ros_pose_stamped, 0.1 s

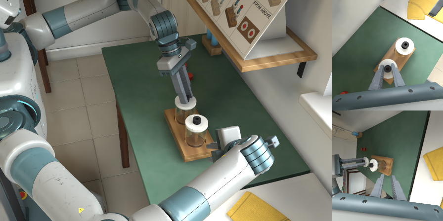R 580 -344 943, 0 71 -71, 1 -71 -71, 26. L 592 -75 927, 25 -24 -94, -70 -71 0, 26. Base. Camera 251 -992 1720, 21 72 -66, 96 -27 1
right_pose: {position: {x: 0.5801, y: -0.3445, z: 0.9433}, orientation: {x: -0.924, y: -0.004, z: 0.000, w: 0.382}}
right_gripper: {position: 0.0258}
left_pose: {position: {x: 0.5922, y: -0.0751, z: 0.9274}, orientation: {x: 0.910, y: -0.374, z: 0.163, w: 0.067}}
left_gripper: {position: 0.0264}
base: {forward: 0.0000, left: 0.0000, turn_left: 0.000}

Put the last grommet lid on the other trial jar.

right_pose: {position: {x: 0.5803, y: -0.3445, z: 0.9435}, orientation: {x: -0.924, y: -0.004, z: 0.000, w: 0.382}}
left_pose: {position: {x: 0.5924, y: -0.0751, z: 0.9263}, orientation: {x: 0.911, y: -0.374, z: 0.159, w: 0.068}}
left_gripper: {position: 0.0419}
